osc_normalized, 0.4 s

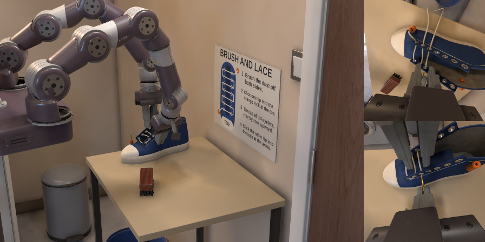R 472 -80 90, 3 54 -84, 100 0 4, 2. L 472 -17 127, -8 -16 -98, 100 0 -8, 16. Base. Camera -353 -1557 782, 50 80 -35, 85 -53 -1

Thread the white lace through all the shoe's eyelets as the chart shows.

[0.003, -0.203, 0.105, -0.065, 0.031, -0.004, 1.00, 0.003, -0.141, 0.018, -0.214, -0.008, -0.024, 0.66, 0.000, 0.000, 0.000]
